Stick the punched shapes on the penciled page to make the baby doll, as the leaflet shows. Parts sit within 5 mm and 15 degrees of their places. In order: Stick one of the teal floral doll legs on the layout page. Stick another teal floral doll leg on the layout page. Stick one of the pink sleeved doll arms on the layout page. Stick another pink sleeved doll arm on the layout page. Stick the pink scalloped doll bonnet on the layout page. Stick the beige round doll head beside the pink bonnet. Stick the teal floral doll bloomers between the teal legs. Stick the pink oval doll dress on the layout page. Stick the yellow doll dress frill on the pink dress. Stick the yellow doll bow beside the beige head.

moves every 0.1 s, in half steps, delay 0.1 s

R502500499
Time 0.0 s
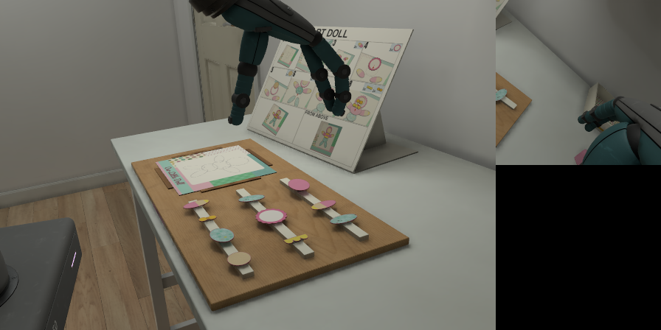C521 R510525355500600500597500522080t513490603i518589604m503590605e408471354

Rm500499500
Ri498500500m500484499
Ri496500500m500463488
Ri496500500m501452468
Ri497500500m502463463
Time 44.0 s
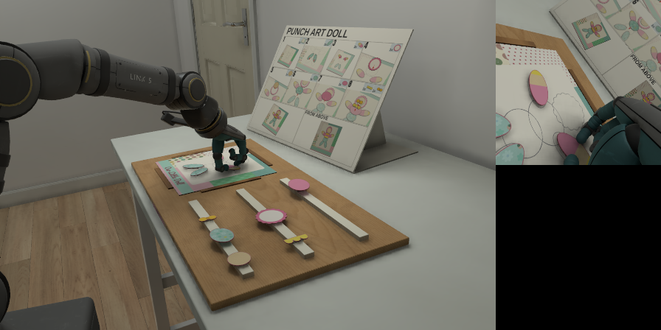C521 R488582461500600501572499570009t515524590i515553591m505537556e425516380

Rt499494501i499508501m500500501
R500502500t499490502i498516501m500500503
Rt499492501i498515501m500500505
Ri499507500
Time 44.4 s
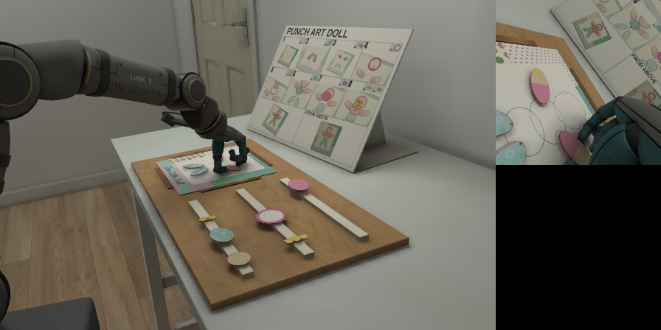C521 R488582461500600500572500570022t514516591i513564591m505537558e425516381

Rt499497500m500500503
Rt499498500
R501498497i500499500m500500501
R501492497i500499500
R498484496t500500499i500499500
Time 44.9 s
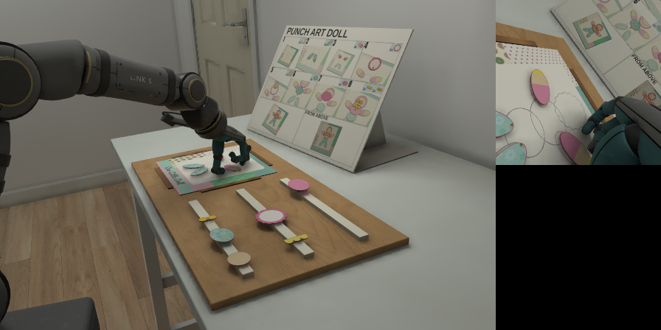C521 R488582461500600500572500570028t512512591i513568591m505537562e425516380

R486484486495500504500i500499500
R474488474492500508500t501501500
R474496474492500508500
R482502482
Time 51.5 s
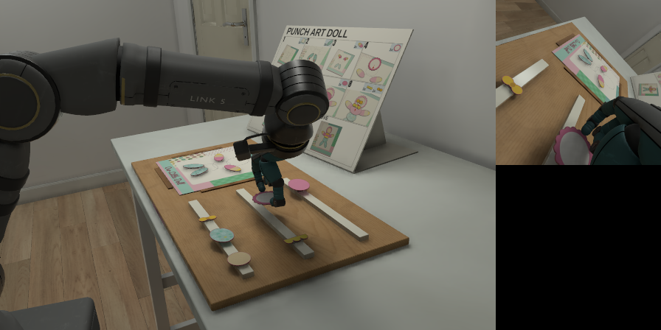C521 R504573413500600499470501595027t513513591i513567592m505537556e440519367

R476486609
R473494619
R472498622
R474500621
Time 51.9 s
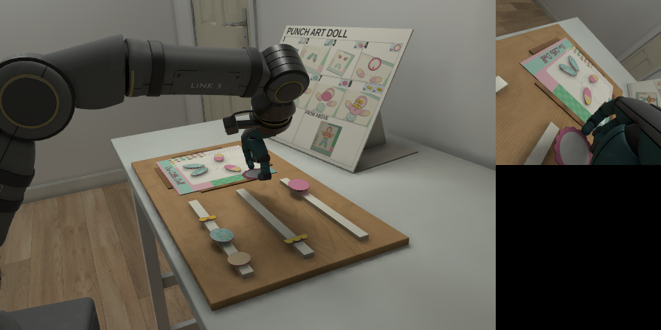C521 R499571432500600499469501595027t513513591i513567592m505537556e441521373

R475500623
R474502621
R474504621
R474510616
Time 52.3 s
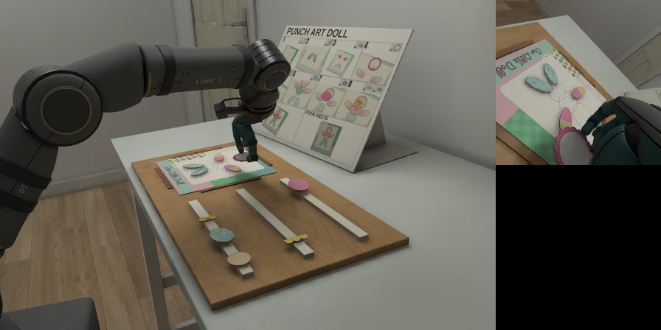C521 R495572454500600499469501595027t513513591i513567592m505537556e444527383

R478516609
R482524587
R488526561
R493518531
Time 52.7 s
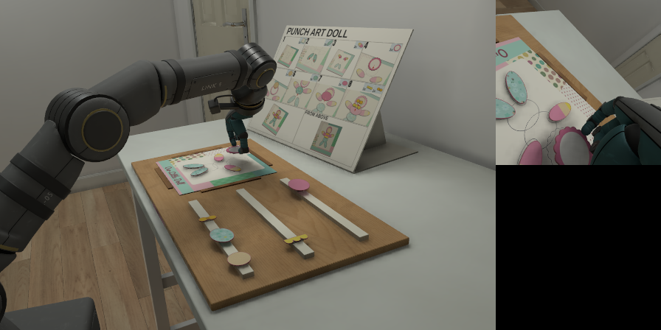C521 R491576472500600499470501595027t513513591i513567592m505537556e447536393

hold
hold
hold
R502498499
hold
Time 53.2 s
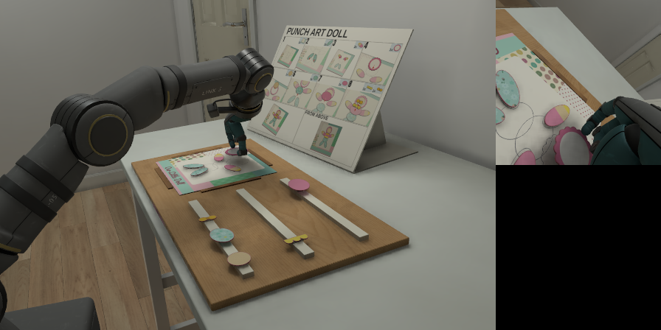C521 R490577473500600499470501595027t513513591i513567592m505537556e447537394

R501504497m500501499
R501512497502500499500
R501518497t501502500i501496499
R501522497
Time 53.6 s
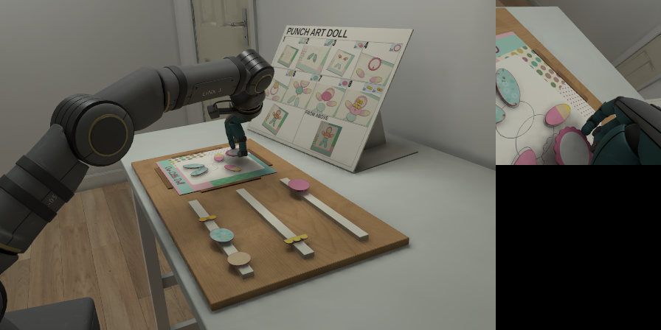C521 R491578473500600500470500595027t513513591i513567592m505538555e447536393

R501518497m500499501
R501514497t500502499
R501510497
Rm500500501
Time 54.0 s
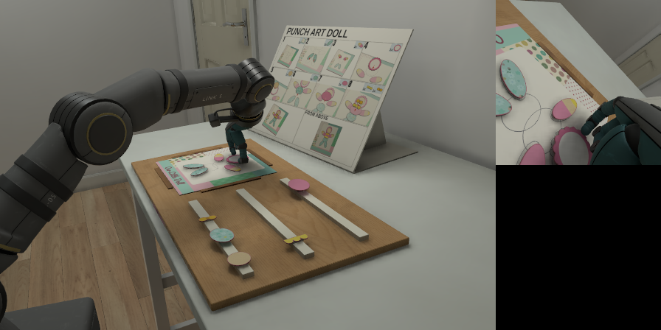C521 R491582473500600500469500595027t513512591i514566591m505537556e447536393

Ri500497499
R500502500
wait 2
Rt499501500i500497500m500500501
Rt500498502i500501502m500500503
Rt500494504i499505504m500500505
Rt501493504i499506504m500500505
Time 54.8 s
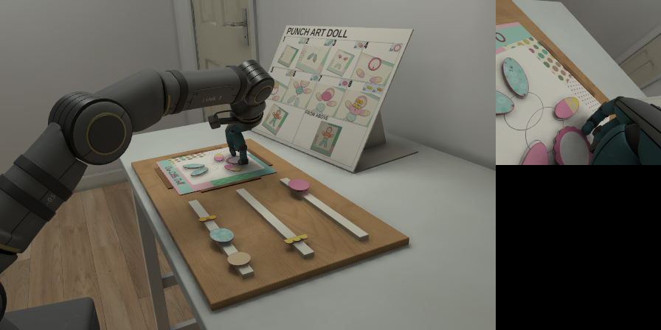C521 R491582473500600500469500595027t513512591i513567592m505537558e447536393

R502504499t501493503i500506503
Rt500495502i500506502
Rt500495502
Ri500505501
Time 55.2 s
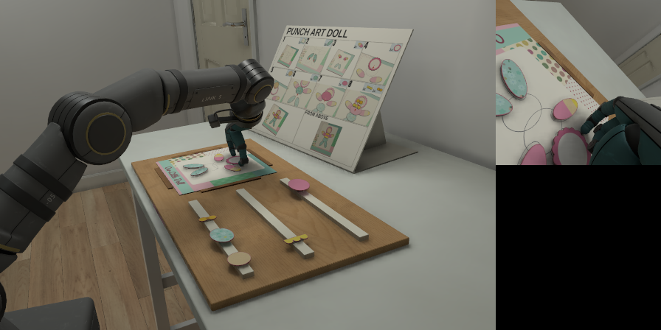C521 R490581473501600501469500595035t513507594i513572595m505537562e447536393

Rt499496501i500504501
R503504497
R503500497
R502498499
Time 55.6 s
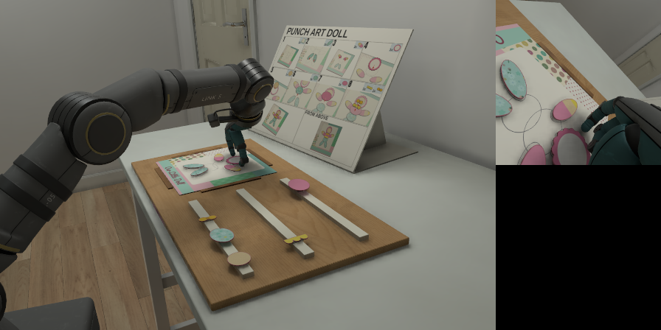C521 R491581473500600500469500595039t513505595i513575596m505537562e447536393

R502494499
R502488499i499500500
R501486497t500501499i500498499
Rt500502499i500497499
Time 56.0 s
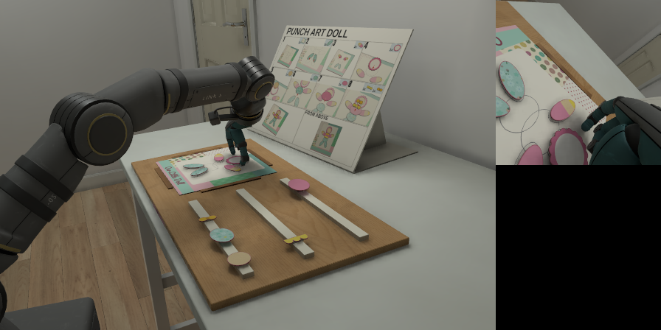C521 R491580473500600500470500595040t512503595i512575596m505537562e447536393

hold
Rt500502500
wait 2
R507498475496500500500
R513496453490500497500
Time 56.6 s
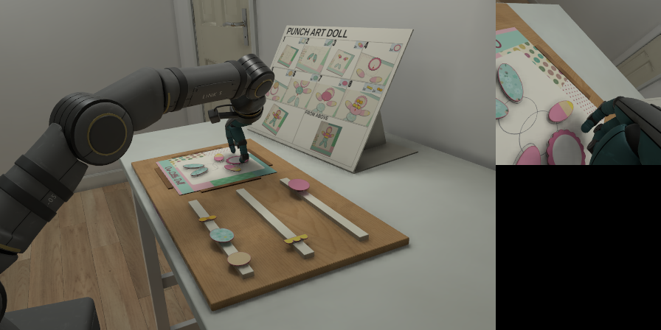C521 R491579473500600500470500595036t512506595i513573595m505537562e447536393

R516498450e490478487
R510502466e492484490
R505506485
R503508492
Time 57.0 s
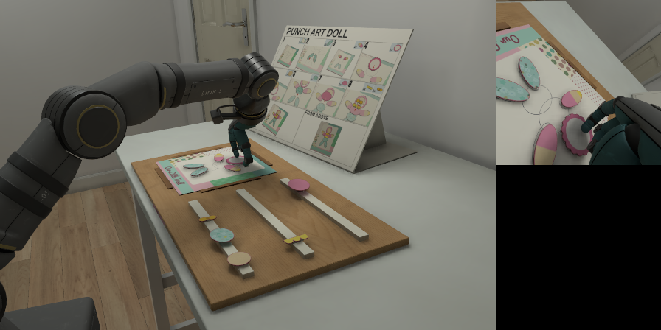C521 R493580466501600496470504595036t512506595i513573595m505537562e445533391

R501506497
hold
R501494497
R500482496
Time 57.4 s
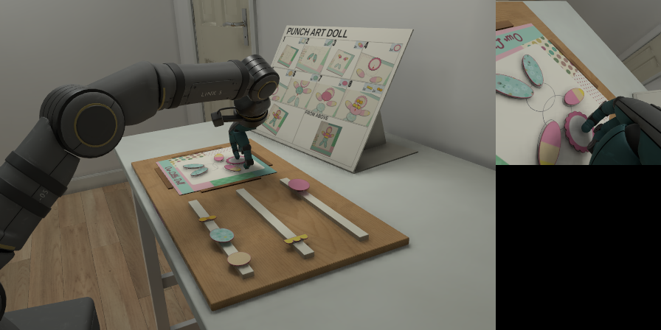C521 R493580465501600496470504595036t512506595i513573595m505537562e445533390

R501468487500502500500
R500462474503506501500
R501464450505512502500
R501470424505516502500
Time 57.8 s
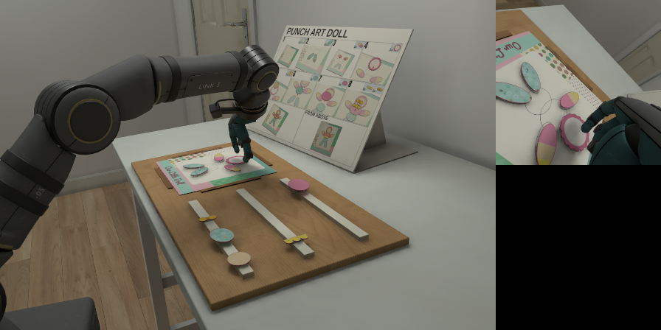C521 R493574459501600498474502597036t512506595i513573595m505537562e443529387

R502478395504522500500
R501486376504526500500
R501492366503528501500
R501496361501528502500
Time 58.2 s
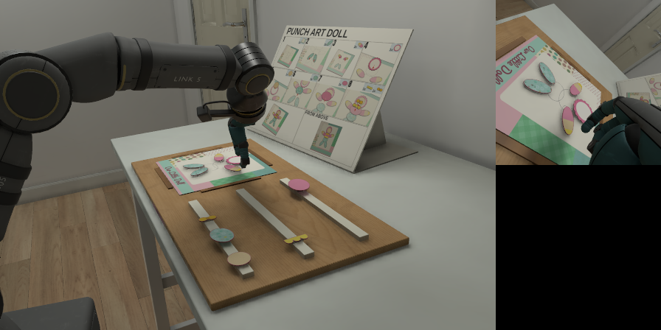C521 R493571440500600501488499599036t512506595i513573595m505537562e433517373

R501498361498528501500
R501500361498530501500
R502500363498530501500
R502500363498530501500
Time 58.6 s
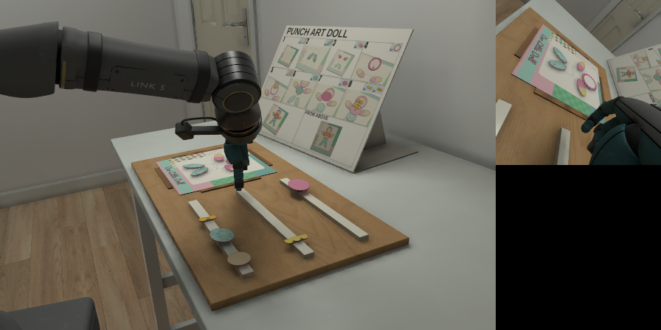C521 R494571412501600501510499600036t512506595i513573595m505537562e422511362

R502502363499528503500
R502504363499528503500
R502506367498528501500
R501510376498526501500
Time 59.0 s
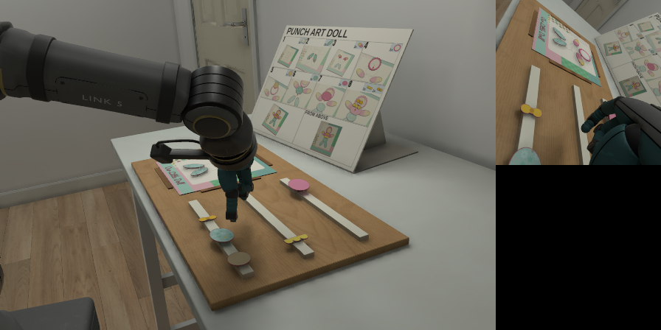C521 R494572390500600501525499597036t512506595i513573595m505537562e414510357

R501514402498522501500
R502516430498516501500
R502512462498508501500
R502506484
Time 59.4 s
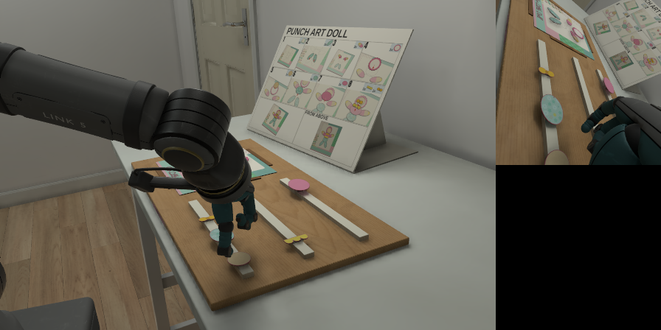C521 R494575375500600500536500593036t512506595i513573595m505537562e411510355

hold
hold
hold
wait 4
R502510499t500504496i500495496
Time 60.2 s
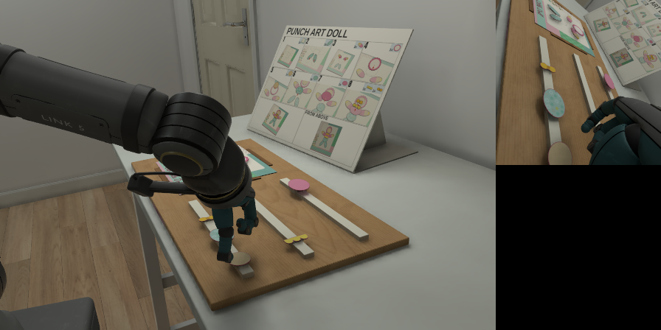C521 R494575375500600500536500593036t512506595i513573595m505537562e412510355

R502518499
R502524499i500496497
R502524499i500501500
R502520499t500503499i500498499m500500499
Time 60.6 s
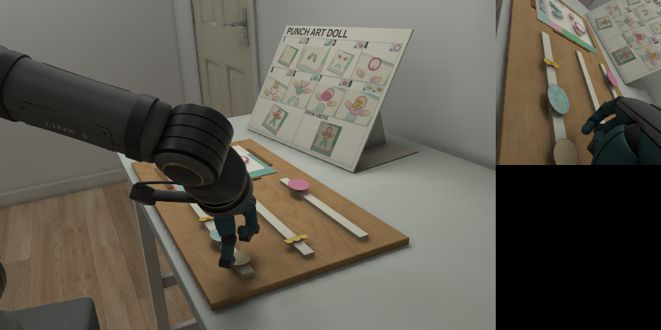C521 R494578375500600500536500593030t512510591i513568592m505537562e413510355

R502514499t500501500i500498500m499500500
R502508499t500501500i500500499
Rt501503500i500498500m500500499
R500502500t501501500i500499500m501500500
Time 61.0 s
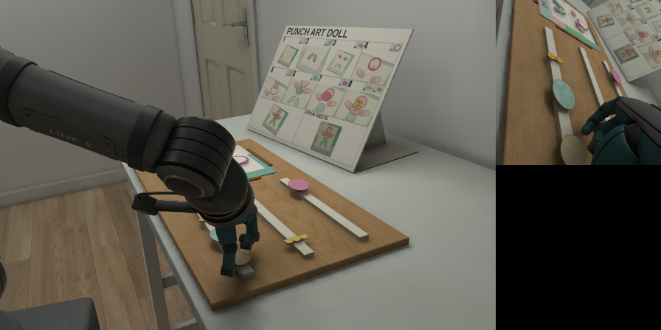C521 R494581375500600500536500593028t513512591i513567591m505537562e413510355

hold
Rm500500501
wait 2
Rt501505500i501494500
Rt501511500i501489500
Rt500502499i500498499m500500499
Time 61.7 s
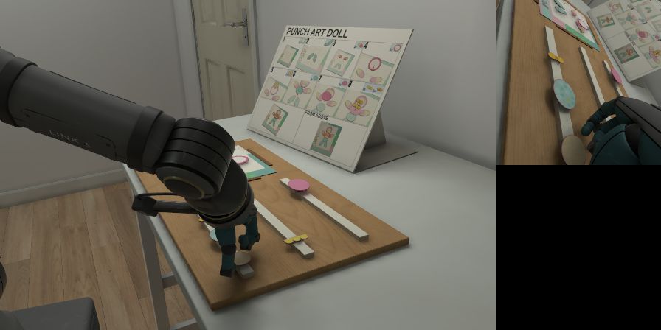C521 R494581375500600500536500593023t514514591i514563592m505537562e413510355

Rt499498500i500499500m500499500
Rt499495500i500499500
Rt500499500i501495500m500500499
Rt500503499i501494498m500500497
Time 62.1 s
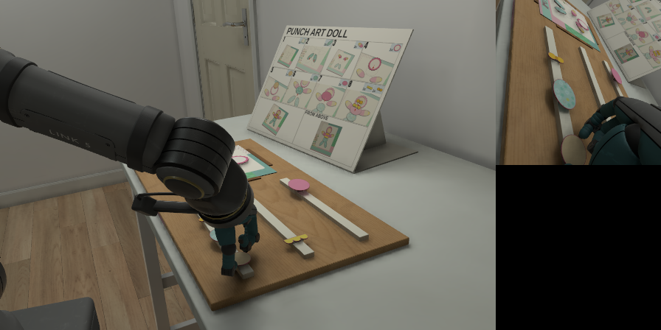C521 R494581375500600500536500593020t513515591i514559591m505536562e413510355

Rt501504500i500500501m500501500
Rt501505500i500501500m500500501
Rt501504500
Rt500501500i500498500
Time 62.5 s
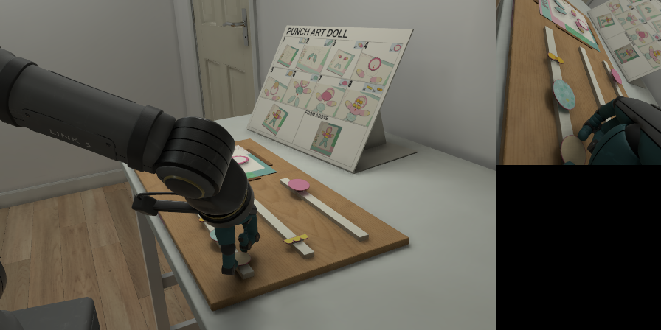C521 R494580375500600500536500593016t514518591i514558591m505537562e413510355

Rt500502499i501495499m500500498
Rm500500497
Rt500503499i501495499
Rm500500497
hold
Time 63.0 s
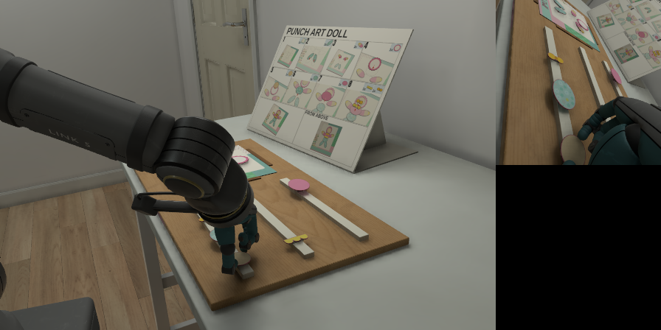C521 R494580375500600500536500593016t514519591i515558592m505537558e413510355

R502500499m500500497
R502498499
R502492499
R500486500
R500476506
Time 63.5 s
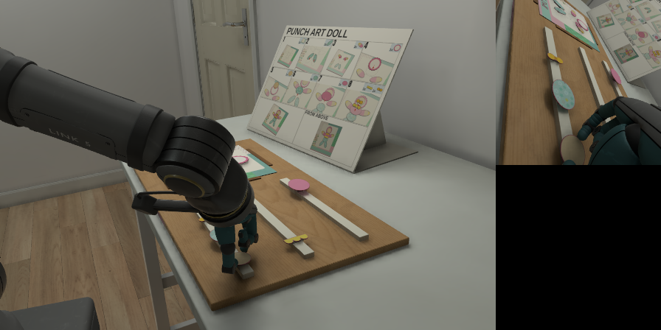C521 R494580375500600500536500593015t514519591i515558592m505537556e413510355

R500468515
R501466534
R499468556
R498476585
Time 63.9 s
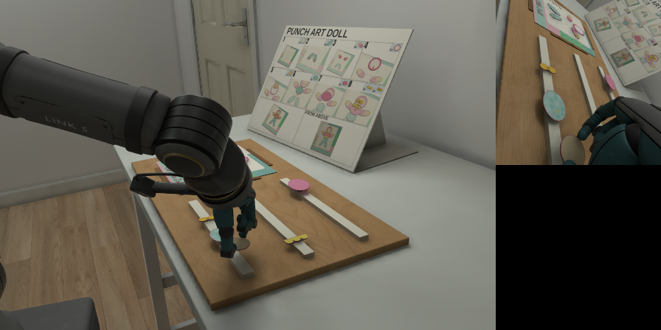C521 R494574379500600500536500593015t514519591i515558592m505537556e411510355

R497484609
R496490623
R497496629
R496498632
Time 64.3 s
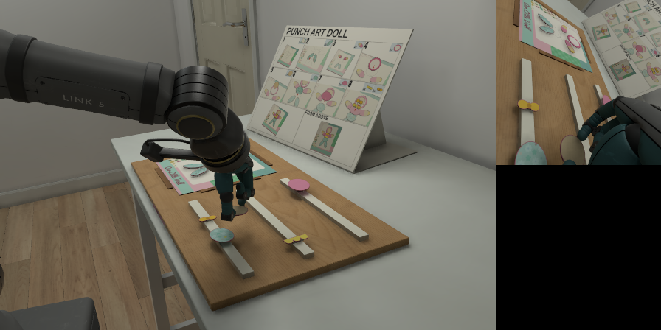C521 R493571399500600499536501593015t514519591i515558592m505537556e412510357

R498500631
R497500629
R497500629
R498500631
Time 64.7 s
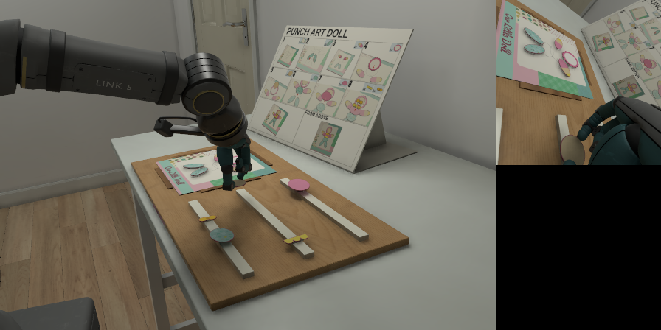C521 R492571426500600499536501593015t514519591i515558592m505537556e419511363

R498500631
R498500631
R497502629
R497506629e539534573
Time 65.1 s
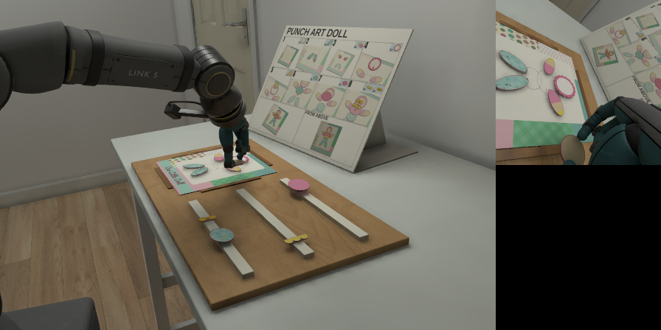C521 R492571447500600499536501593015t514519591i515558592m505537556e428515373

R496510623
R498516605
R500520578
R503520549
